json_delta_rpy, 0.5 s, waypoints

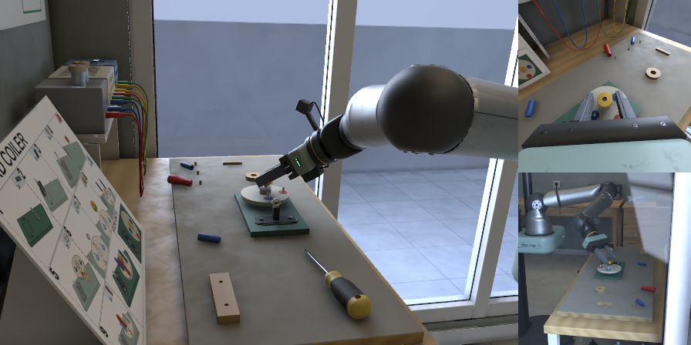R 477 -389 86, 64 -51 -57, -62 -79 0, 40. Base. Camera 702 558 429, -20 -92 -32, -98 20 3

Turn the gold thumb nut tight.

{"arm": {"position": {"x": -0.6, "y": 0.7, "z": 10.3}, "rotation": {"roll": 5.3, "pitch": 6.5, "yaw": 0.3}}}
